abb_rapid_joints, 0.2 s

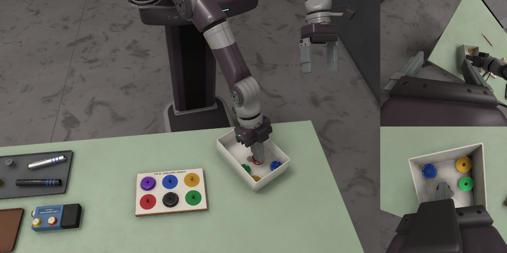R joints -23 78 0 54 0 22 -1, 649 63 881, 40 17 -90, 40 -92 0, 0. L joints 21 -7 62 97 -54 -25 -123, 492 276 1048, 72 -9 -69, 19 -93 32, 94. Torso joints 783. Camera 1090 -192 1669, -60 7 -79, 18 98 -5
T_ROB_R: MoveAbsJ [-23.1,78.2,-0.3,53.9,0.1,22.4,-0.5], vmax, fine, tool0;
T_ROB_R: g_MoveTo 0.0;
T_ROB_L: MoveAbsJ [21.3,-6.7,62.1,96.7,-54.4,-24.9,-122.6], vmax, fine, tool0;
T_ROB_L: g_MoveTo 94.0;
Set_torso [782.6];

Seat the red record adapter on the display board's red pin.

T_ROB_R: MoveAbsJ [-23.1,77.6,-0.3,54.3,0.7,23.0,-1.0], vmax, fine, tool0;
T_ROB_R: g_MoveTo 40.0;
T_ROB_L: MoveAbsJ [21.4,-6.8,62.0,96.8,-54.4,-24.9,-122.6], vmax, fine, tool0;
